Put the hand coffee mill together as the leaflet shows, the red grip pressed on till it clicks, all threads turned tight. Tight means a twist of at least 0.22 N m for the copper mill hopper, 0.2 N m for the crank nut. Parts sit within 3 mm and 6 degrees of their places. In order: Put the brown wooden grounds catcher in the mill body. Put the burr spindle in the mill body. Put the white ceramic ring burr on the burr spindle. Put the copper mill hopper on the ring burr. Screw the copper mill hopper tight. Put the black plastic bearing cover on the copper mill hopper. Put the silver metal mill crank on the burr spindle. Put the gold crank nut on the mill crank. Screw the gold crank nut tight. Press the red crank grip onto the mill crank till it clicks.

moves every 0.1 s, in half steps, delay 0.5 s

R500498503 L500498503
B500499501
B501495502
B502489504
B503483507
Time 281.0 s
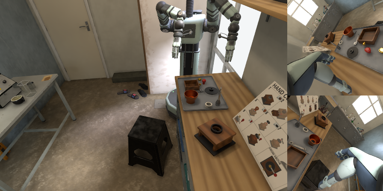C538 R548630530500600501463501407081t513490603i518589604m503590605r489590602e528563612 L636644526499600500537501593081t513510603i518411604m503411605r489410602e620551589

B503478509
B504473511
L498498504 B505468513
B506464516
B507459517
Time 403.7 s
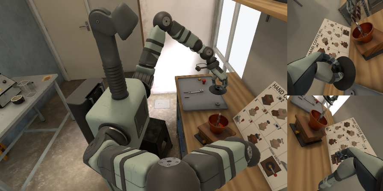C538 R574655331500600500577500564081t513490603i518589604m503590605r489590602e502575279 L587640431500600501429500570020t513477604i520445605m505443605r492465547e515551452

L468504399499510498500
L477506427500506500500
L486508458
L492510483498502501500
L498512497
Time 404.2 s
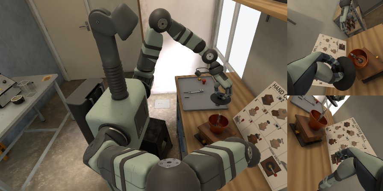C538 R574655331500600500577500564081t513490603i518589604m503590605r489590602e502575279 L578632401500600501436499577020t513477604i520445605m505444605r491464546e510543424

L498512501
L498508501
hold
L498500501
hold
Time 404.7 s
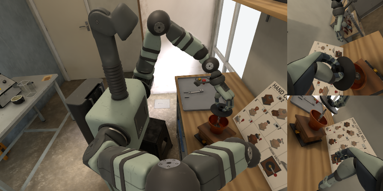C538 R574655331500600500577500564081t513490603i518589604m503590605r489590602e502575279 L574635387499600500440499580020t513477604i520445605m505444605r491464546e509543415

hold
hold
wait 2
L498500504
hold
hold
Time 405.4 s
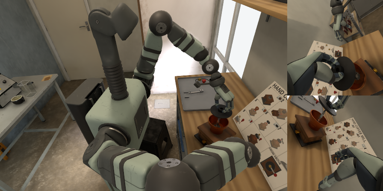C538 R574655331500600500577500564081t513490603i518589604m503590605r489590602e502575279 L574637387499600500440500580020t513477604i520445605m505444605r491464546e510544415

Lt500487496
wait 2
L496500501500500497500
L496502501
L497506502
L498510501
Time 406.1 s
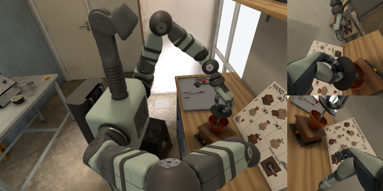C538 R574655331500600500577500564081t513490603i518589604m503590605r489590602e502575279 L574637387499600500440500580020t513477604i520445605m505444605r491464546e510544415

L498510501
L497510500
L497510500
L498510501
L498510501t499488497
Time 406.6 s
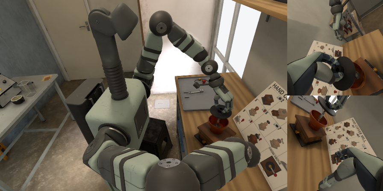C538 R574655331500600500577500564081t513490603i518589604m503590605r489590602e502575279 L574638387500600500440500580020t513476604i520445605m505444605r491464546e511544415

L498510501
L497510500
L496510501
L497510502
L498510501
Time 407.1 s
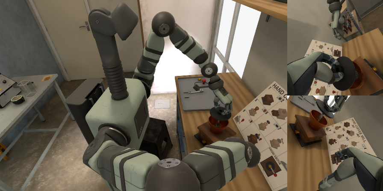C538 R574655331500600500577500564081t513490603i518589604m503590605r489590602e502575279 L574641387501600500440500580020t513476604i520445605m505444605r491464546e513545414

L498510501
L497510500
L497510500
L497510500
L498510501
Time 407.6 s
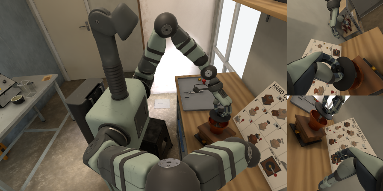C538 R574655331500600500577500564081t513490603i518589604m503590605r489590602e502575279 L574645387501600500440500580020t512477604i520445605m505444605r491464546e515546414

L498510501
L498510501
L497510500t501487496
L497510500
L498510501
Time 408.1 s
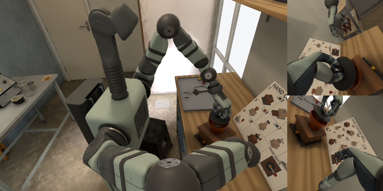C538 R574655331500600500577500564081t513490603i518589604m503590605r489590602e502575279 L574648387500600500440500580020t512477604i520445605m505444605r491464546e518547414

L498510501
L498510501
L496510501
L496508501
L498504501
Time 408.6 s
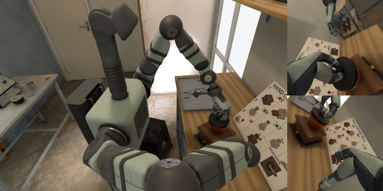C538 R574655331500600500577500564081t513490603i518589604m503590605r489590602e502575279 L574651387500600500440500580020t512477604i520445605m505444605r491464546e520548414

hold
L498498501
hold
hold
hold
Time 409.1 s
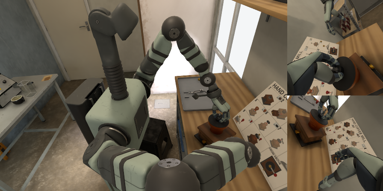C538 R574655331500600500577500564081t513490603i518589604m503590605r489590602e502575279 L574653387500600500440500580020t512477604i520445605m505444605r491464546e522550413

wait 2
Lt501492498i499503499m500504498
Lt500499500i500501500m500501500
Lt500501500i500499500m500499500
hold
Lt500501500i500499500m500499500
Li500499500m500499500
L498494501t500504500i500496500m500496500
L497484500t500508500i500492500m500492500r500501504
L497474500t501510500i500490500m500491500r501503505
L497468500m501494500r501502506
L498466501r501501505
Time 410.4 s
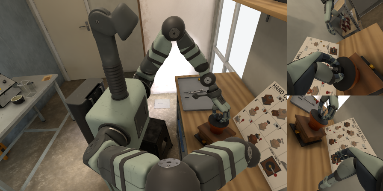C538 R574655331500600500577500564081t513490603i518589604m503590605r489590602e502575279 L574653387501600500440500580024t512479604i520443605m505442605r491464546e522550414

L498468501r500500504
L498480501
hold
Lr500500501
hold
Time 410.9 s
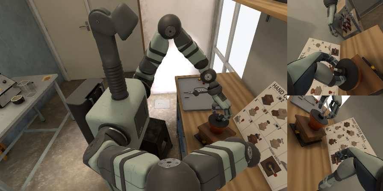C538 R574655331500600500577500564081t513490603i518589604m503590605r489590602e502575279 L574647387501600500440500580043t513488604i520433605m505433605r492466552e518547414

hold
L498492517502496499500t500498500i500501500m500501500
L502486536502490499500i500500501
L505482556500484500500t500494500i500502500m500502500r500500499
L507480572498480501500t500499500i500501500m500501500r500501500
L511484590500476500500t500499500r500501500
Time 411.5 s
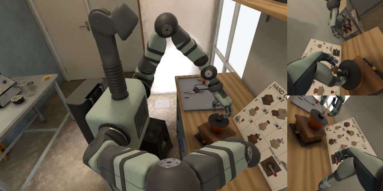C538 R574655331500600500577500564081t513490603i518589604m503590605r489590602e502575279 L574644387501600500440500580044t513489604i520433605m506432605r492466555e515546414

L511492600500474500500t500494500i500503500m500503500r500500499
L511508603500474500500t500499500i500501500m500501500r500499500e513506527
L511522603500474500500t500498500i500502500m500501500e529512518
L515534605502472499500t500502500r500500501
L514542607502470499500
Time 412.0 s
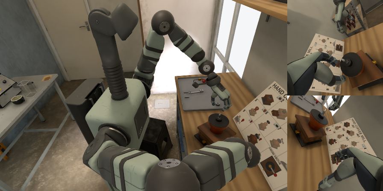C538 R574655331500600500577500564081t513490603i518589604m503590605r489590602e502575279 L576640401500600500430500572039t513486604i520434605m505434605r492467555e511544422

L511548610500470500500
L511548610500470500500
L511548610502472499500i500499500
L513548609502472499500
L513548609500470500500
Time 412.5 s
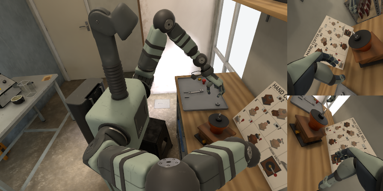C538 R574655331500600500577500564081t513490603i518589604m503590605r489590602e502575279 L580646429501600500414500552036t513484604i520436605m505435605r492466555e518547432

L513548609500470500500
L513546609502470499500
L511546607502470499500
L512546604502472499500
L511546600500474500500
